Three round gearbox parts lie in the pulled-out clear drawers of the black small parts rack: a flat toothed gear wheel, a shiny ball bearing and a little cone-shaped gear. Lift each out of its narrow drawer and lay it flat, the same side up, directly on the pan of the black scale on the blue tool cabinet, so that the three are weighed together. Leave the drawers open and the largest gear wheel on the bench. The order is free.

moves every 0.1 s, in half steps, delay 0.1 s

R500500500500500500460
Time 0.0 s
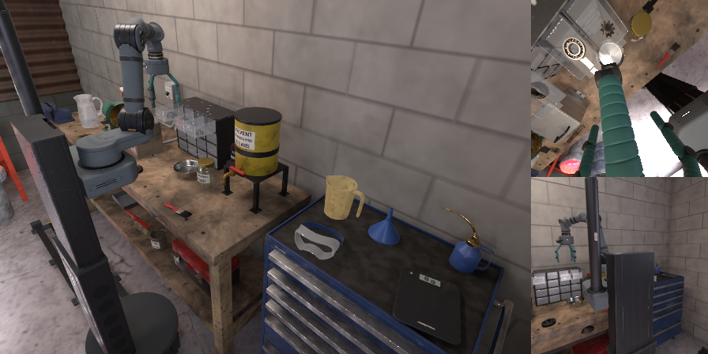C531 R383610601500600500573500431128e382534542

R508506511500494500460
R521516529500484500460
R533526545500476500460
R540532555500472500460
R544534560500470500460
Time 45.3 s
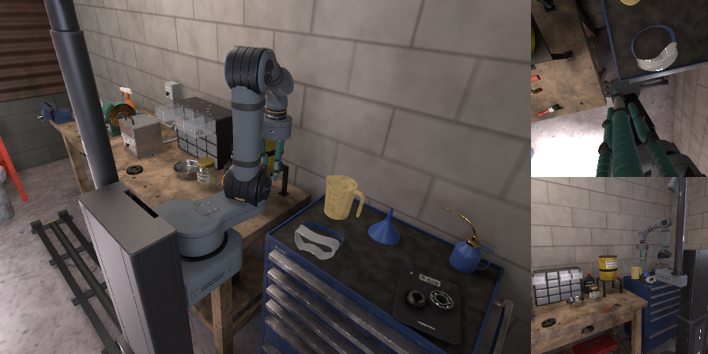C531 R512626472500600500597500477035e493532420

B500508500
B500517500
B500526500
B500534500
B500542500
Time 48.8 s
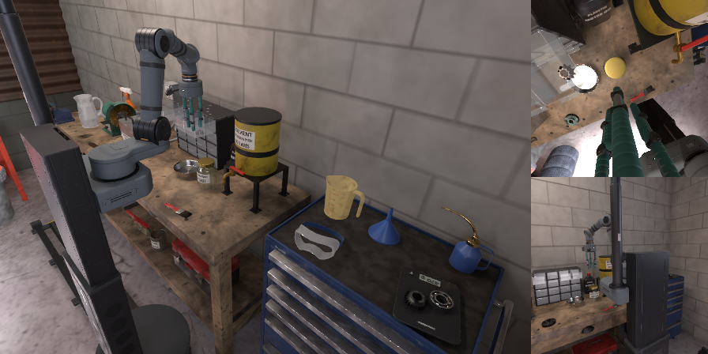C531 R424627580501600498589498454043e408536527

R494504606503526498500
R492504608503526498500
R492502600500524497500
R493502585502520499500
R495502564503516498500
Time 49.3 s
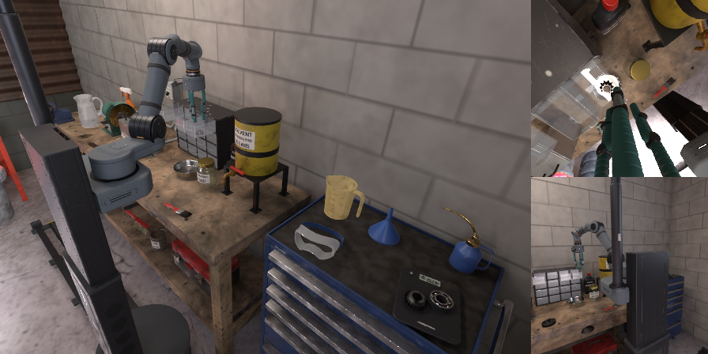C531 R422628607501600497576497435043e407548552

R499500533
R501498512
hold
hold
hold
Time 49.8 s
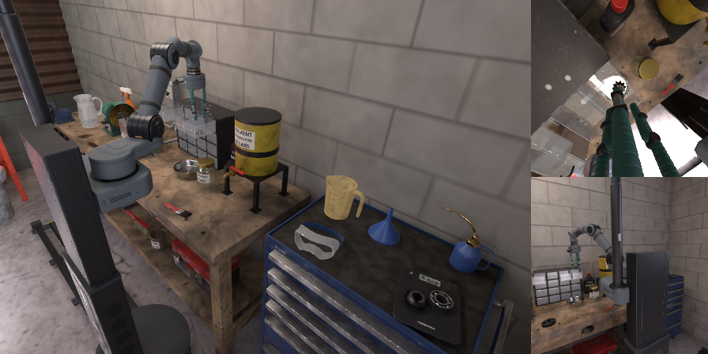C531 R422628611502600498573497432043e407550556

R500500500
R502512499
R505534496500502500500
R505552496
R503560498
R500556497
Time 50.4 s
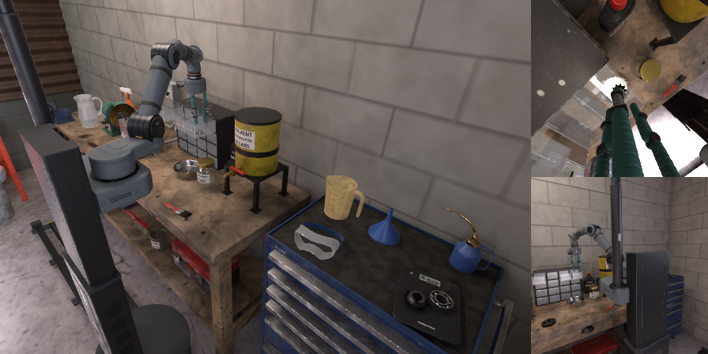C531 R423636611502600498573497431043e408551556

R500544497
R500532497
R500526497
R500520500
hold
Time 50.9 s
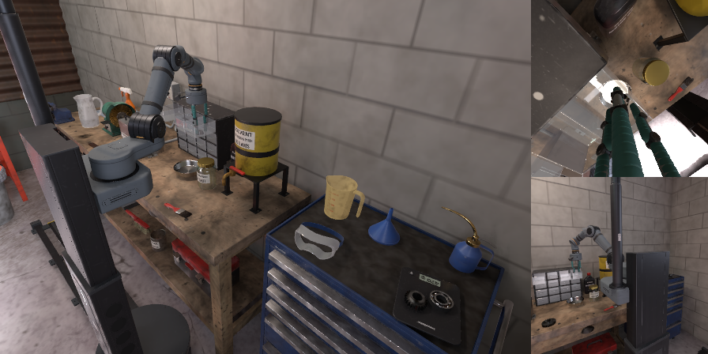C531 R423646610502600498573497431043e409553558

hold
R499498498500500500483
hold
hold
hold
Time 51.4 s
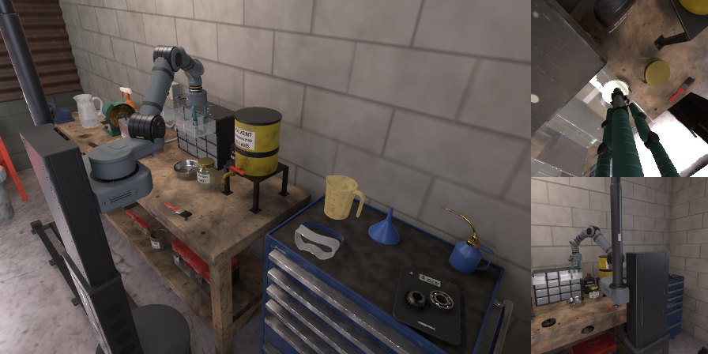C531 R423647610502600498573497431037e409553558

hold
hold
hold
hold
R500494500
R500486500
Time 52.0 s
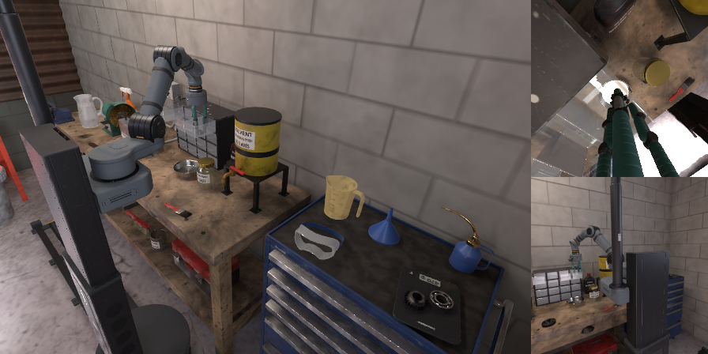C531 R423647610502600498573497431036e409553558

R500472503
R500460503
R500442503
R500428503
R501422494
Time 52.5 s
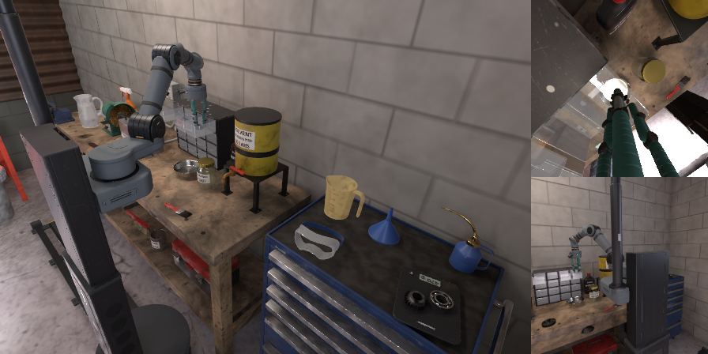C531 R423636611502600498573497431036e408550556

R503428478
R510454443500498500500
R516484407
R518500390
R517504388498498501500
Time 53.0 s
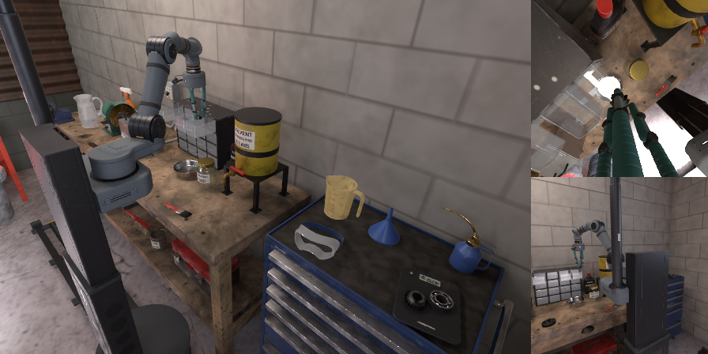C531 R425624596503600499573497432036e408540538

R515504389
R515504389497498502500
R518504390
R524504391498498501500
R533504393498498501500
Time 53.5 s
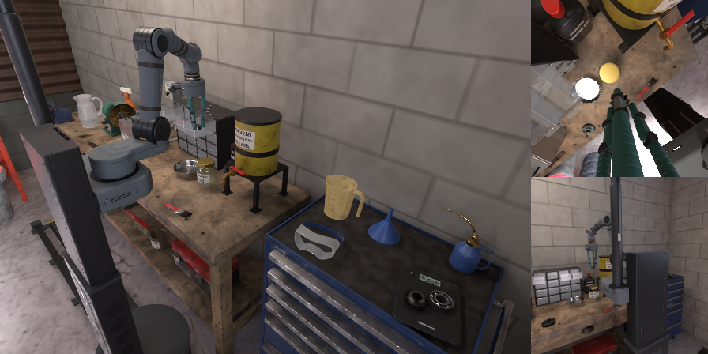C531 R430625566502600500575498433036e408533512

R540502396498498501500
R548502400498498501500
R556502404498498501500
R565500410
R574500415498498501500
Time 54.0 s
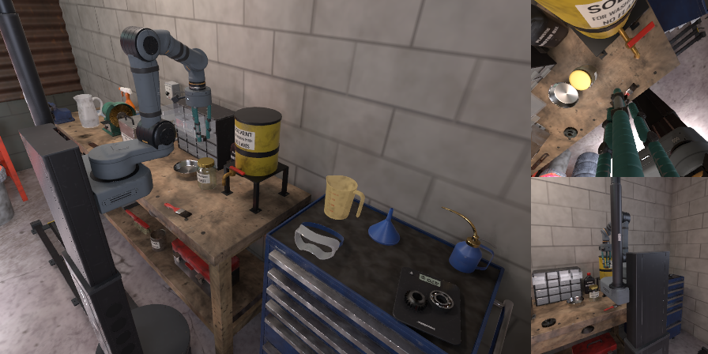C531 R442626539501600500576500435036e409533493

R579500419
R580500423
R575500430499498498500
R567500436
R554500448
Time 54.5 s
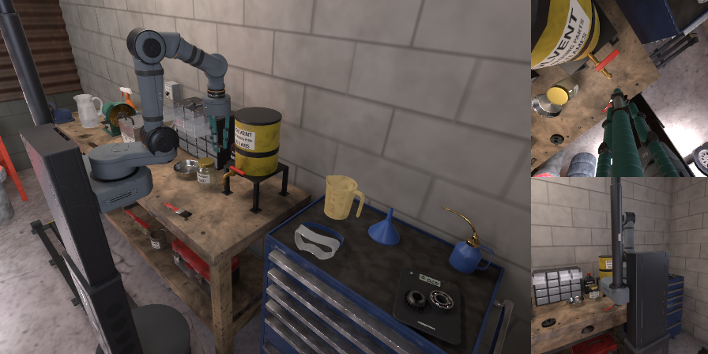C531 R463626518500600500577500437036e418533487

R540498463500500500500
R521498482
hold
hold
hold
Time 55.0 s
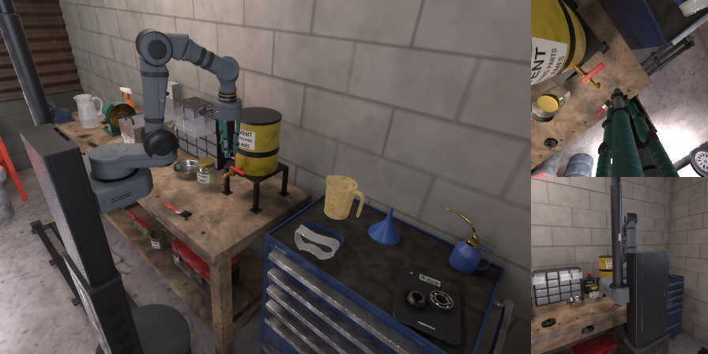C531 R470626511500600500577501437036e421533485

B500499500
B500496500
B500489500
B500481500
B500473500
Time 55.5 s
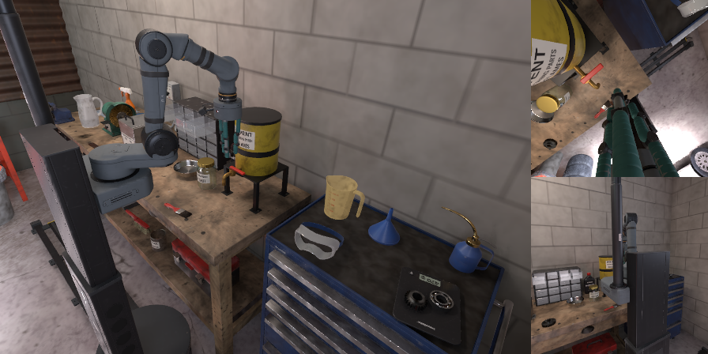C531 R472626510500600500577500437036e424533482

B500467500
B500460500
B500454500
B500448500
B499443500
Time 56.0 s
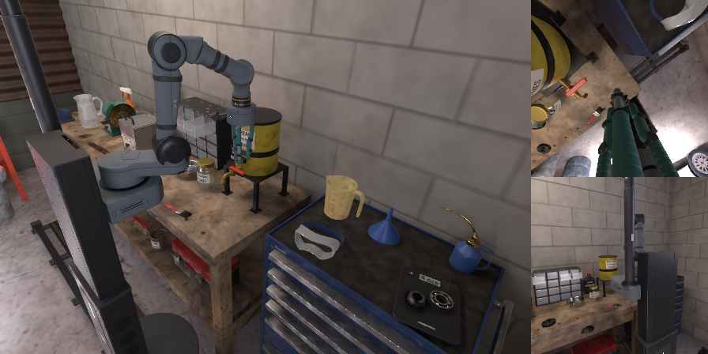C531 R488626495500600500577500437036e441533467

B499439500
B500435500
B500432500
B500430500
B500429500
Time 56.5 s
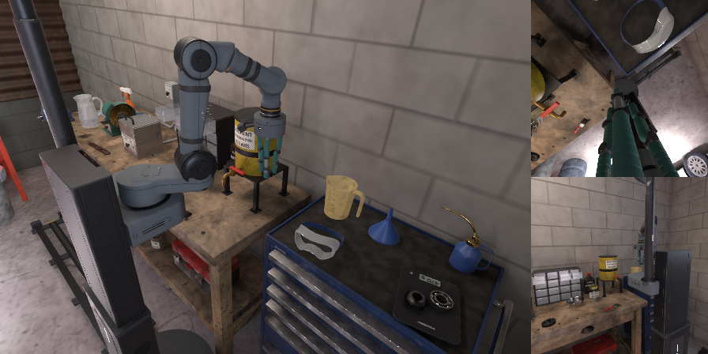C531 R513626471500600500577500437036e467533442

B499429500
B499429500
B500431501
B500433501
B500436500
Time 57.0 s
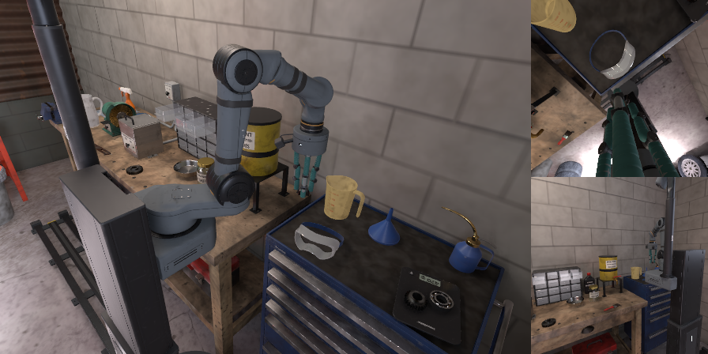C531 R541626445500600500577500437036e495533416

B500439500
B499443500
B499449500
B500455500
B500461500
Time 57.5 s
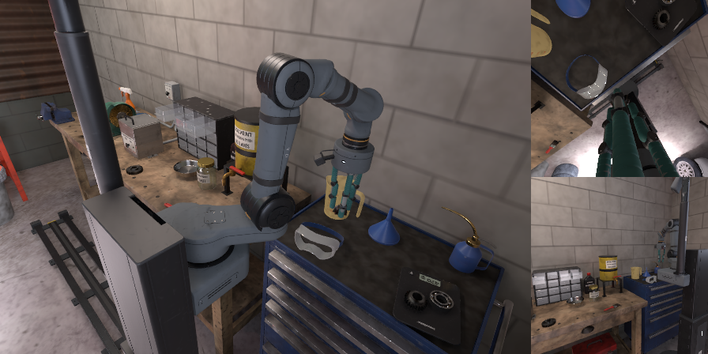C531 R564626423500600501577501437036e517533396

B500468500
B500475500
B500482500
B500490500
hold
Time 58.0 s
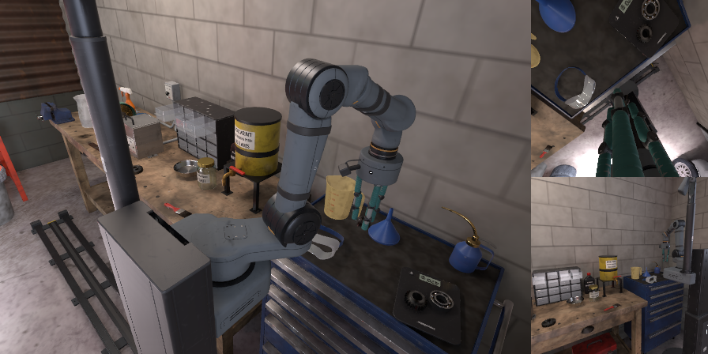C531 R575626413500600500577501437036e526533387

hold
hold
hold
hold
hold
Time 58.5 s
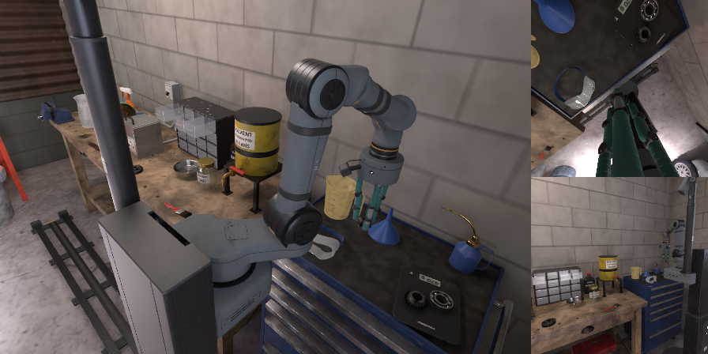C531 R575626414500600500577500437036e526533387

hold
hold
R516508488
R535518477
R554526465
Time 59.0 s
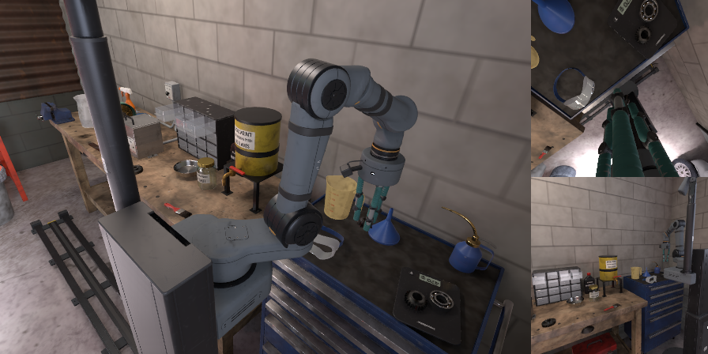C531 R577627412500600500577500437036e529533387

R566532459
R574536453
R578538450
R579538449
R581538448
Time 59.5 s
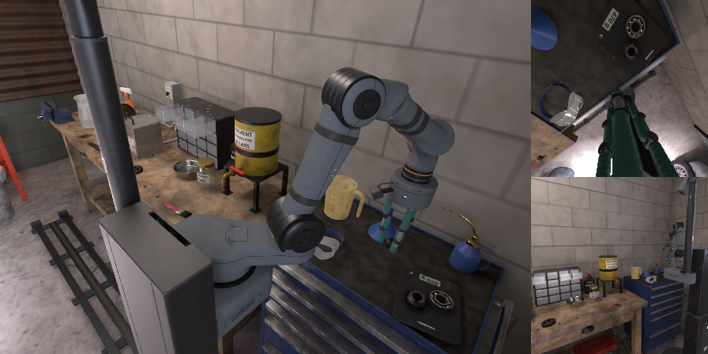C531 R596637400498600500577501437036e548538386

R581538448
R581540448
R581540448
R578542450
R571552455
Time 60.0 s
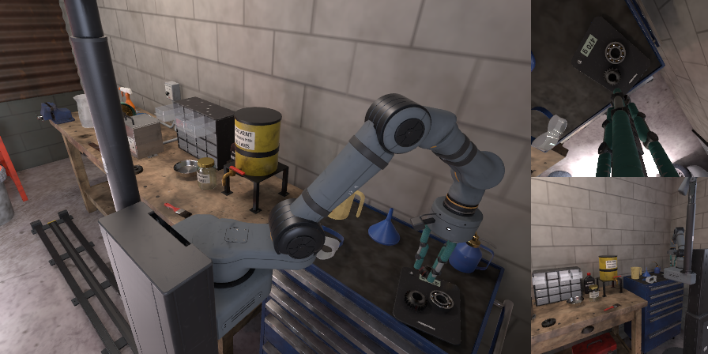C531 R617648386498600500577502437036e568550380

R563566461
R546578471
R527586483
R512580493
R504564499
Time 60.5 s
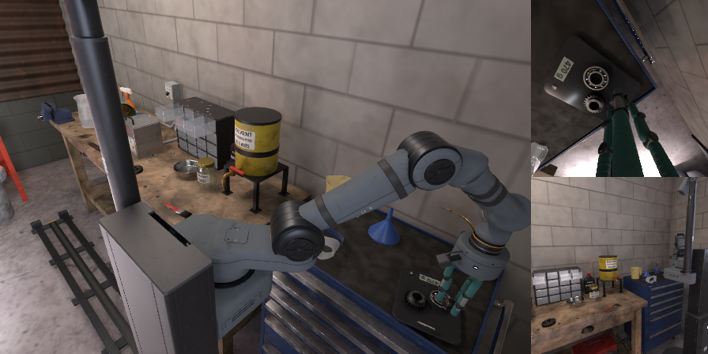C531 R630668378499600500577501437036e581564376

R500548503
R500534503
R498524501
R498518501
R500510500
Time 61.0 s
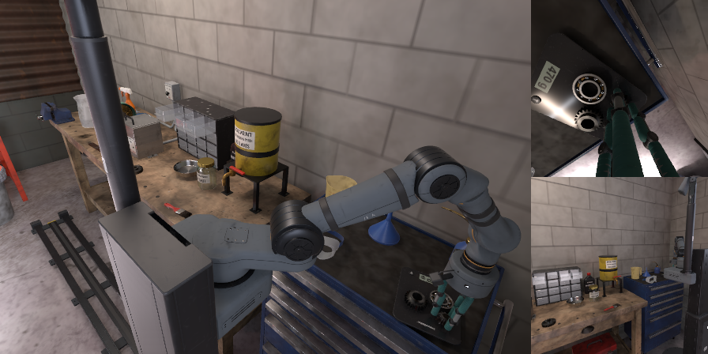C531 R630679378500600500577501437036e584569377

hold
hold
R500504500500500500512
hold
hold
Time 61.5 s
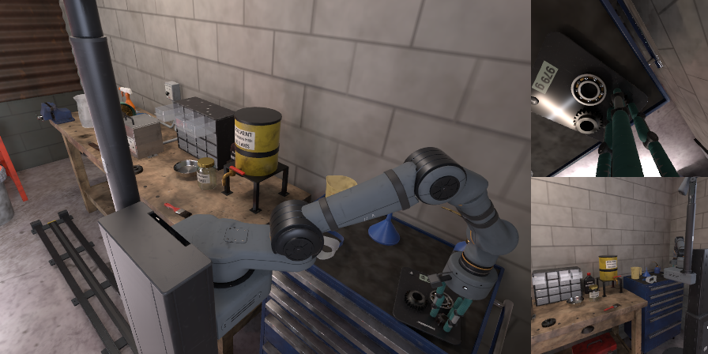C531 R630680378500600500578500437039e584569377

hold
hold
R500498500
R501482502
R501456502
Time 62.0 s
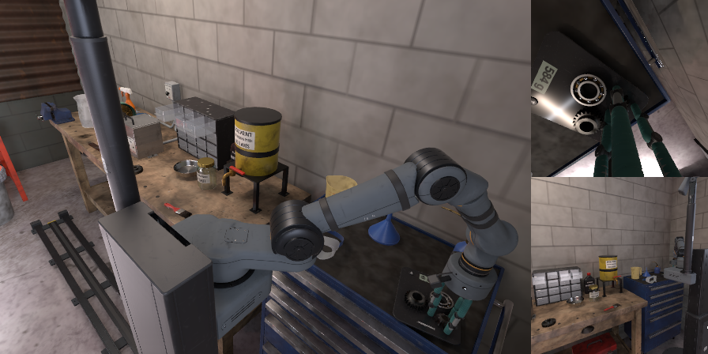C531 R630680378500600500577500437048e584569377

R496428501
R487408499
R471404501500500500540
R454408502498500501540
R442414503500500503540
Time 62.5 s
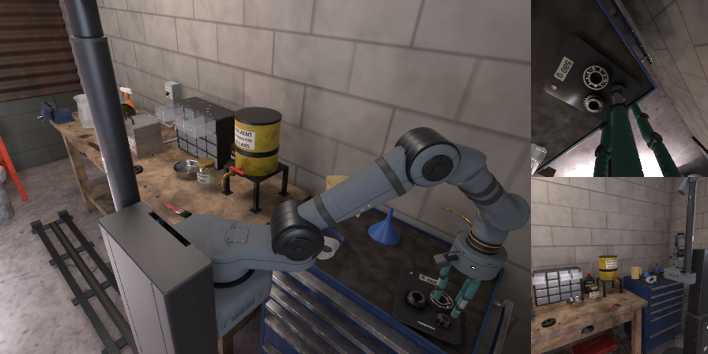C531 R626658378501600500577499437052e572553377

R436416505500500503540
R441426504500500503540
R451440504500500503540
R467462502500500503540
R486486501500500503538
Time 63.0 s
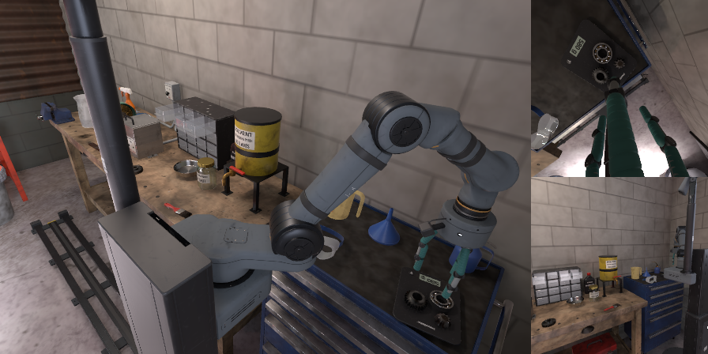C531 R612638379501600500577499437095e556541377

hold
hold
R500500500
hold
hold
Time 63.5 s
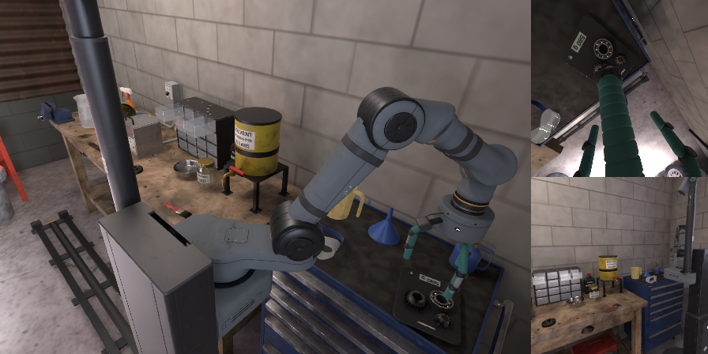C531 R611638379500600500577500437128e556541377

hold
hold
hold
hold
hold
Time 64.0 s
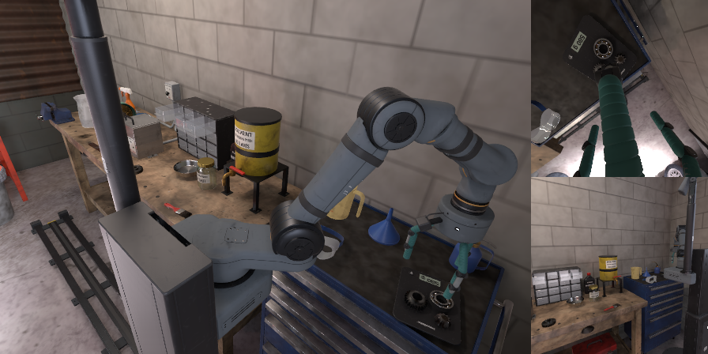C531 R611638379500600500577500437128e556541377

hold
hold
hold
hold
hold
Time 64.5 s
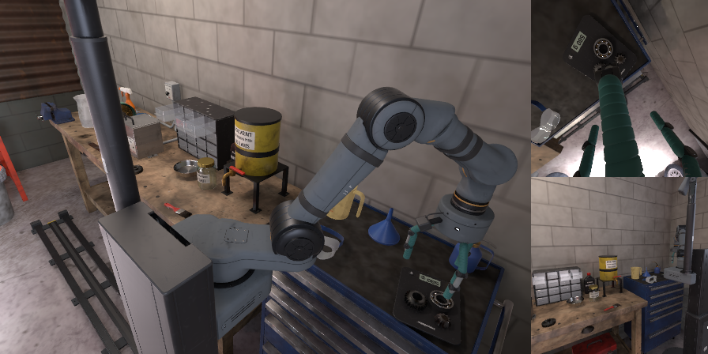C531 R611638379500600500577500437128e556541377

done
